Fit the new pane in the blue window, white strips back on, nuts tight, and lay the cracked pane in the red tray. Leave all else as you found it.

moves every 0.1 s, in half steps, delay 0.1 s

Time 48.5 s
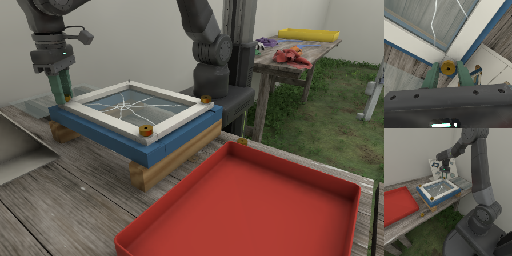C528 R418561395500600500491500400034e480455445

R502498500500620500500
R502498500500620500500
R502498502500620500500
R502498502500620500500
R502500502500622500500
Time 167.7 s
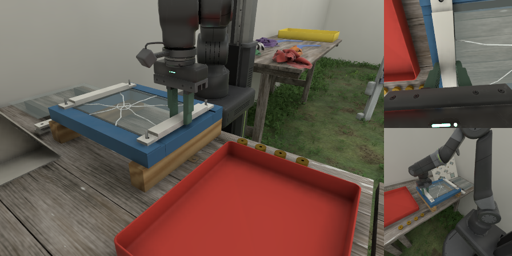C528 R493564374500600500419500558029e515448443

R497456504
R490446512
R476450522
R443468542
R415486561
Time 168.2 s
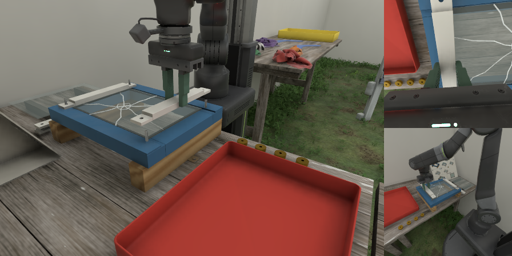C528 R489554377500600500419500558029e515445449

R403498573
R401500573
R401500573
R403498573
R403498573
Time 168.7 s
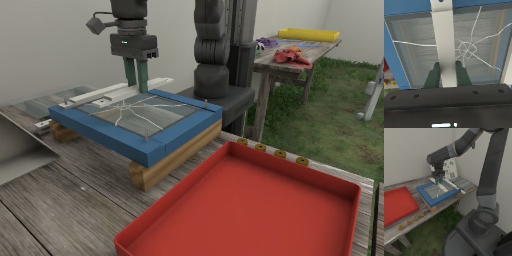C528 R463553395501600500419501558029e506442458

R401498571
R401500571
R401500573
R401500573
R403500571
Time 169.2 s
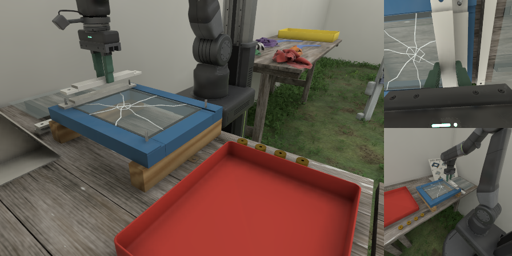C528 R437553414501600500419501558029e497442463

R406508570
R413524565
R441564542
R474596520
R495598505
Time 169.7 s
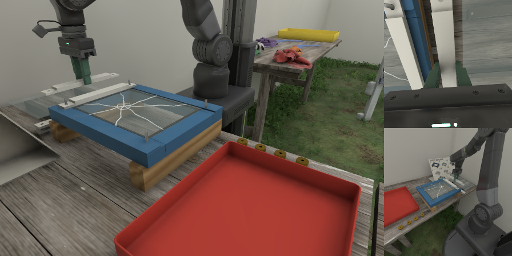C528 R416563429501600500419501558029e483446462

R500580500
R502556500
R502536500
R504516503
hold
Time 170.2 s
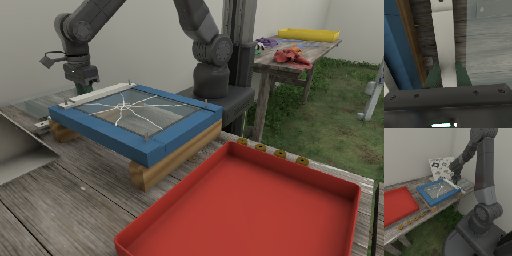C528 R416580429500600500419500558029e474453455

R502500500
hold
R502500500500500500510
R502500500500500500509
hold
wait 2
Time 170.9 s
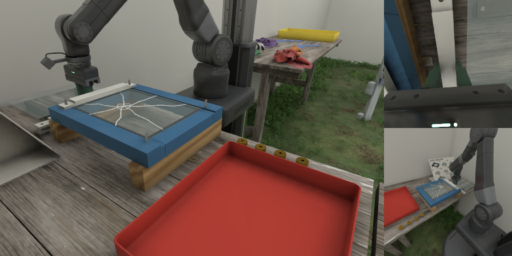C528 R416580429500600500419500558037e473453455

hold
R502492500
R502464500
R502432500
R507398497
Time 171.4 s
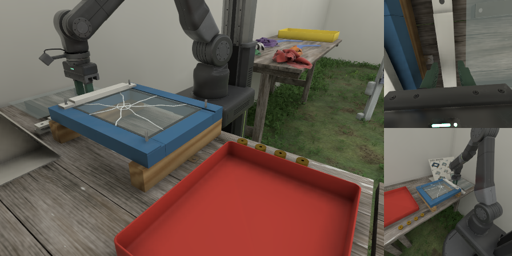C528 R416575429500600500419500558038e475452456

R518382489
R553406465
R582448442
R580500444500498500500
R556538460
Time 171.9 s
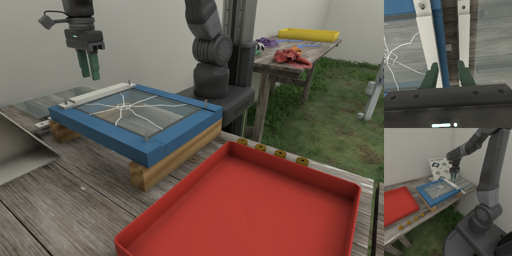C528 R428554420500600500419500558038e491443464

R530554481
R511548494
R502528500
R502510502
hold
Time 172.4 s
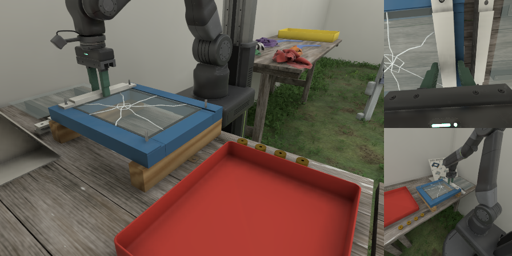C528 R433564416500600500418500558038e490445458

hold
R500498500500500500462
hold
hold
hold
